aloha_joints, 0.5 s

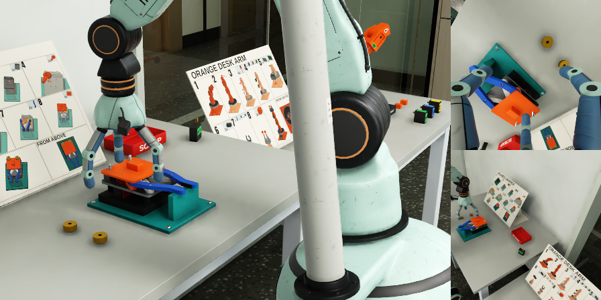R joints -15 9 121 -4 41 1, 366 95 954, 0 -1 -100, 96 29 0, 123, tips 0 -69 146, 60 35 146, -60 35 147. Torso joints 252. Base. Camera -450 970 1443, 52 -78 -35, -83 -56 1
[-0.256, 0.164, 2.107, -0.077, 0.719, 0.013, 0.87, 0.000, -0.069, 0.146, 0.060, 0.035, 0.146, -0.060, 0.035, 0.147, 0.252, 0.000, 0.000, 0.000]

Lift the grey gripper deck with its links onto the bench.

[-0.126, 0.142, 2.080, -0.048, 0.759, 0.030, 0.87, 0.000, -0.070, 0.146, 0.060, 0.035, 0.146, -0.060, 0.035, 0.147, 0.252, 0.000, 0.000, 0.000]
